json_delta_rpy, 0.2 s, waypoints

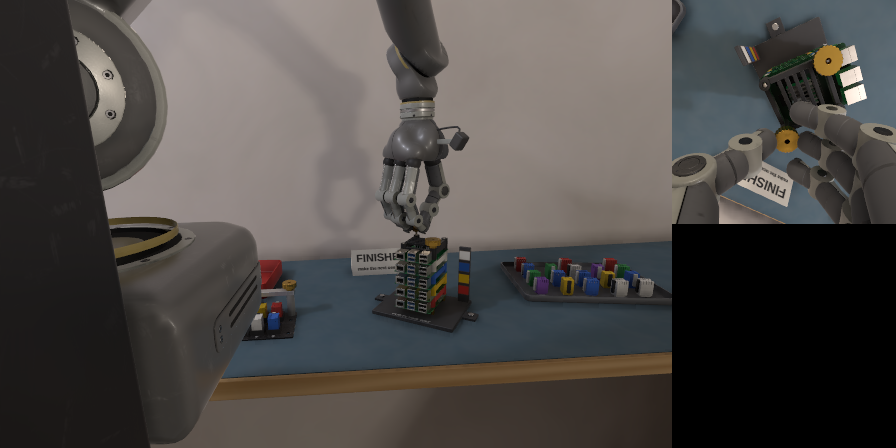R 484 -309 160, 0 0 -100, -55 83 0, 18, tips 0 -19 175, 30 14 176, 0 22 179, -30 14 176. Base. Camera -194 -197 310, 97 5 -23, 5 -100 -4

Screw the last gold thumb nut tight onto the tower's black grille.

{"arm": {"position": {"x": 0.1, "y": -0.1, "z": -6.1}, "rotation": {"roll": 0.0, "pitch": 0.0, "yaw": -0.1}, "grip": 0.02, "thumb": {"thumb_x": 0.0, "thumb_y": 7.2, "thumb_z": -2.5}, "index": {"index_x": 0.0, "index_y": -0.1, "index_z": 0.0}, "middle": {"middle_x": 0.0, "middle_y": -12.6, "middle_z": -4.0}, "ring": {"ring_x": 0.0, "ring_y": 0.4, "ring_z": -0.2}}, "base": {"forward": -0.1, "left": 0.0, "turn_left": 0.0}}
